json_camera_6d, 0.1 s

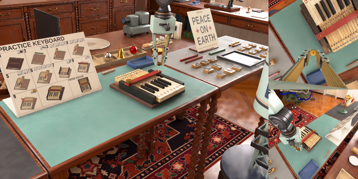R 139 -159 1482, -4 89 46, -99 1 -11, 25. Base. Camera 624, 3 -89 -45
{"arm": {"position": [0.139, -0.159, 1.482], "rotation": [0.100, 0.460, -0.882, -0.994, 0.013, -0.105], "gripper": 0.025}, "base": [0.000, 0.000, 0.000]}

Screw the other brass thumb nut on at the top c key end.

{"arm": {"position": [0.135, -0.156, 1.456], "rotation": [0.394, 0.427, -0.814, -0.918, 0.147, -0.368], "gripper": 0.000}, "base": [0.000, 0.000, 0.000]}
